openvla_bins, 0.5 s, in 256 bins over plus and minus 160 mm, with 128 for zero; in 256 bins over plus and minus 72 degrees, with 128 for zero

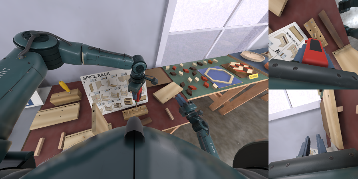R 307 55 626, -27 -72 63, -1 66 75, 20. L 16 31 533, 0 66 76, -49 66 -57, 42. Base. Head 0 49. Camera 1404, 0 -66 -75

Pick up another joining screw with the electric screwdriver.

128 128 128 128 128 128 46 129 136 136 127 128 128 73 128 128 128 128 128
